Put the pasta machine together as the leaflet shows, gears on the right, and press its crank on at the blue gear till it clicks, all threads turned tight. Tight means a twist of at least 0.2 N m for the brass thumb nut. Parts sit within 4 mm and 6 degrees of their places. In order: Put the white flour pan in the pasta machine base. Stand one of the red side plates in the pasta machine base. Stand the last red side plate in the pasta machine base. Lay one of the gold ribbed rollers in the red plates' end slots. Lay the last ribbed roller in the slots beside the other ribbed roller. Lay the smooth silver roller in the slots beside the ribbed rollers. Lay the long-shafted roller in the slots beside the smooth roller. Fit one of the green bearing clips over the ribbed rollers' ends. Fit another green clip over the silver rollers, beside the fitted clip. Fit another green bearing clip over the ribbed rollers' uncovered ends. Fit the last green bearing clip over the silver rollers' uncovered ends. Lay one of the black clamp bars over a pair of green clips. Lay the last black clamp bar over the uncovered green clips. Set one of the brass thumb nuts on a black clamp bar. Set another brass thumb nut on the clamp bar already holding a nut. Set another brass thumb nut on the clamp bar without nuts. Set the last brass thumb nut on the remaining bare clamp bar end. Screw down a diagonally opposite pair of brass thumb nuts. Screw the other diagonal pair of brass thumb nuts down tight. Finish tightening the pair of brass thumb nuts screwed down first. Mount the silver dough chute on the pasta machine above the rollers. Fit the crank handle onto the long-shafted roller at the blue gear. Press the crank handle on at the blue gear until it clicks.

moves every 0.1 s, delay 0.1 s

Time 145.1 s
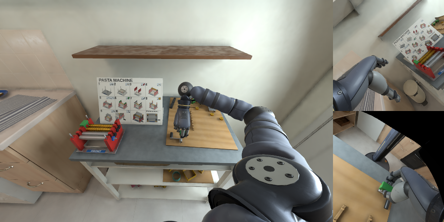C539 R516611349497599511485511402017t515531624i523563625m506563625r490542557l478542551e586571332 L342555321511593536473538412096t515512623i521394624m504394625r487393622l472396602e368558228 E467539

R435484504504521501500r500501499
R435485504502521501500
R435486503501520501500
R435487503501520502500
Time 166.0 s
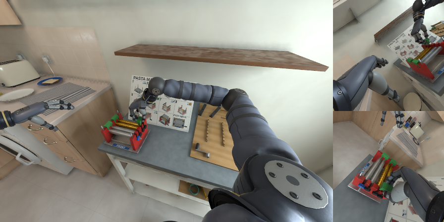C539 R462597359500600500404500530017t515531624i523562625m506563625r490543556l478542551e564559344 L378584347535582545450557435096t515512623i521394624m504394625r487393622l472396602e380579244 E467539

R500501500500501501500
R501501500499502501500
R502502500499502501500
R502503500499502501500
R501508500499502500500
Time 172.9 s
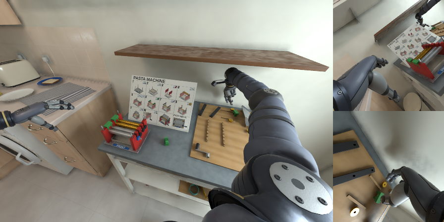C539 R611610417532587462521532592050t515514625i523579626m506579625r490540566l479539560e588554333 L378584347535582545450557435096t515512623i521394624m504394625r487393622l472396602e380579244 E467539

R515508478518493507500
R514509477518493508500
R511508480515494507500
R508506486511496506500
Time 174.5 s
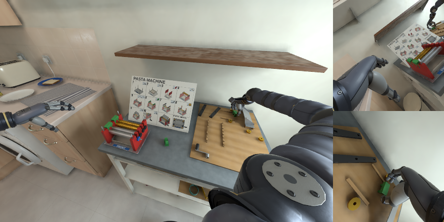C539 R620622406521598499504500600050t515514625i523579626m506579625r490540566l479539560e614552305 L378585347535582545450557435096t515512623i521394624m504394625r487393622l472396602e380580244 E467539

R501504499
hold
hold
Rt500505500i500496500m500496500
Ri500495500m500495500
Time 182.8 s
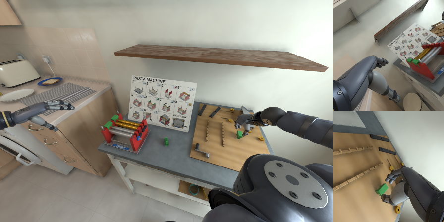C539 R602617357516599501488501599038t515520625i524572626m507574625r490540566l478540560e623546261 L378584347535582545450557435096t515512623i521394624m504394625r487393622l472396602e380580244 E467539

R502499499500480503500t500503500i500499500m500497500r499500500l500499500e499492497
R502499499499480503500t500504499i500497499
R502499499499480503500t500508498i499495499m500497499r500500498l500500498
R501500500499479503500t500499500i500501500m499500500r501500500l501500500e501515501
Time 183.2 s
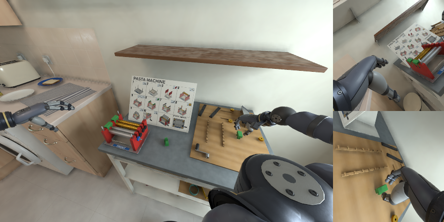C539 R602617357512599503463501593031t515525624i524569625m507571625r490540566l478539559e623544260 L378585347535582545450557435096t515512623i521394624m504394625r487393622l472396602e380580244 E467539

R501500500499478503500m500501501r500500501
R501499500499478503500m500501501l500500501
R501499500498478503500
R500500499498478502500
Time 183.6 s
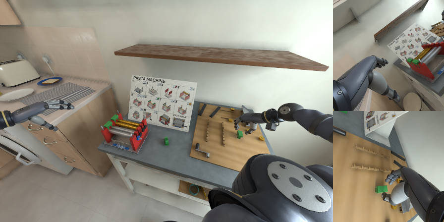C539 R603616357506600505436500577033t515523624i524571625m506571626r490540566l479539559e624550261 L378584347535582545450557435096t515512623i521394624m504394625r487393622l472396602e380579244 E467539

R500500500498478502500
R501500500497478502500
R501499500497479502500
R501500500498480501500
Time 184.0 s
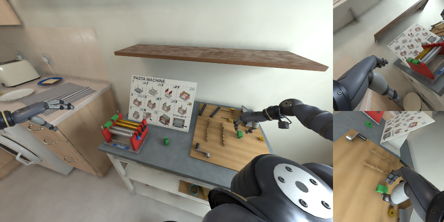C539 R603616357501600502414500551033t515523624i524571625m506571626r490540566l478539559e624556267 L378584347535582545450557435096t515512623i521394624m504394625r487393622l472396602e380579244 E467539

R501500500498485501500
R501500500498490501500
R500499500499495500500
hold
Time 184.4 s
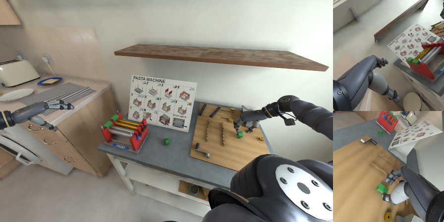C539 R603616357500600500405500533033t515523624i524571625m506571626r490540566l478539559e623557275 L378584347535582545450557435096t515512623i521394624m504394625r487393622l472396602e380579244 E467539

R500500499
hold
hold
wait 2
R500507500
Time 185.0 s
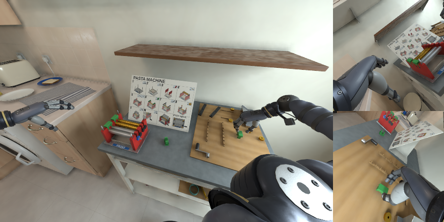C539 R603616357500600500405500533033t515523624i524571625m506571626r490540566l478539559e623557275 L378584347535582545450557435096t515512623i521394624m504394625r487393622l472396602e380579244 E467539

R500514500501500501500t500504500i500496500m500495500
R499516501t500505500
R499514500t500505500i500496500m500494500
R500509500t500504500i500496500m500494500
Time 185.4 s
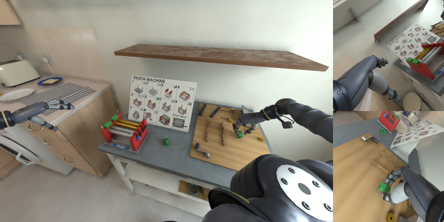C539 R603621357499600501405499533027t515526624i524568625m506567626r490540566l478539559e623558275 L378584347535582545450557435096t515512623i521394624m504394625r487393622l472396602e380579244 E467539

Rt500504500i500496500m500494500
Rt500504500i500495500m500497500
Rt500499500i500495500m500500499
Rt500504499i500499500m500496499
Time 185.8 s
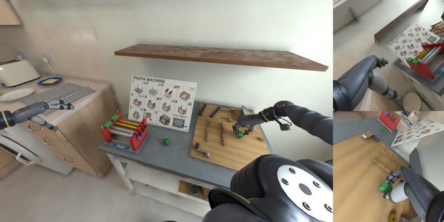C539 R603623357499600501405499533020t515528625i524563626m506562626r490540566l478539559e623558276 L378584347535582545450557435096t515512623i521394624m504394625r487393622l472396602e380579244 E467539

Rt501512496i499497498m500493497r500500498l501500498
Rt502520494i499494497m499490496r500500497
Rt502521493i499491497m499490495l501500497
Rr500500497
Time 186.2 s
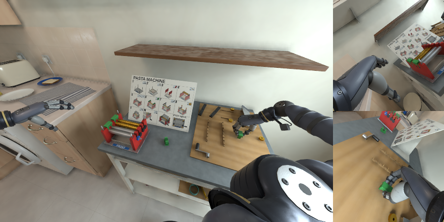C539 R603623357499600501405499533017t516530624i524563625m506561625r490540564l479539558e623558276 L378584347535582545450557435096t515512623i521394624m504394625r487393622l472396602e380579244 E467539

R499494500t501519494m500490496r500500497l501500497
R498487499r500500497
R493483498500500499500r500500497l500500498
R486481496500501498500r500501497l500500498
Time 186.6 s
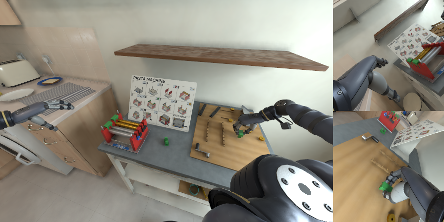C539 R603620357499600501405499533017t516530624i524562625m507561625r490540561l479539555e623558275 L378584347535582545450557435096t515512623i521394624m504394625r487393622l472396602e380579244 E467539

R474479494500502498500
R462478491500503497500r500501498l500501498
R452478489500502496500
R445479489500502495500
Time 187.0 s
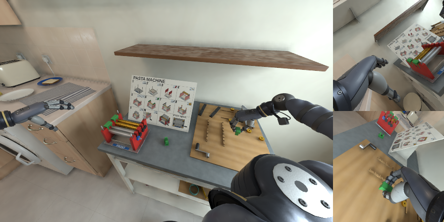C539 R589610354504600501407503536017t515530624i524562625m507561626r490541558l479540552e624553271 L378584347535582545450557435096t515512623i521394624m504394625r487393622l472396602e380579244 E467539

R441480490500501495500r500501499l500501499e499492509
R440482490499501496500
R440484492499500497500
R440487492498500497500r499502499l500501500
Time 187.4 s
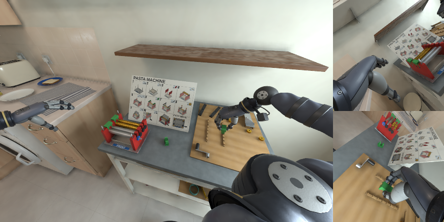C539 R564602349511599500408510537017t515530624i524562625m507561626r490541556l478541551e623549278 L378584347535582545450557435096t515512623i521394624m504394625r487393622l472396602e380580244 E467539

R439488493499499497500
R438489494499499498500
R438491495499498499500
R439493495
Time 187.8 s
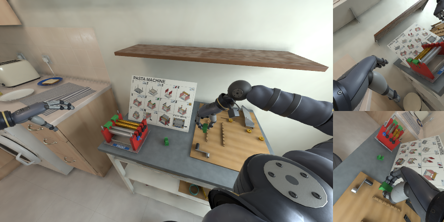C539 R541598347515599499408515536017t515530624i524562625m507561626r490543556l478542551e619549293 L378584347535582545450557435096t515512623i521394624m504394625r487393622l472396602e380579244 E467539

R439494496500498500500
R438495497500498501500
R438496499500498503500
R439498501501498504500e454506546
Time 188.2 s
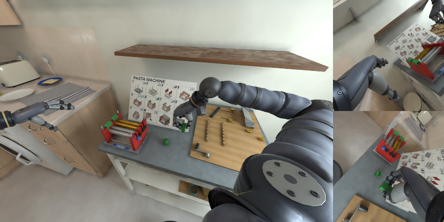C539 R514595345516599499407515532017t515530624i524562625m507561626r489543556l478542551e605553317 L378584347535582545450557435096t515512623i521394624m504394625r487393622l472396602e380579244 E467539

R440500506501498504500
R441501512501498505500
R443503517500499506500
R448504521500500506500
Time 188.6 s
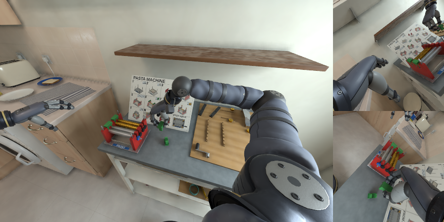C539 R484595349509600500405509529017t515530624i524562625m507561626r489543556l478542551e579557338 L378584347535582545450557435096t515512623i521394624m504394625r487393622l472396602e380579244 E467539

R456505521501500506500
R465505519501500506500
R476503515
R485502510500500503500
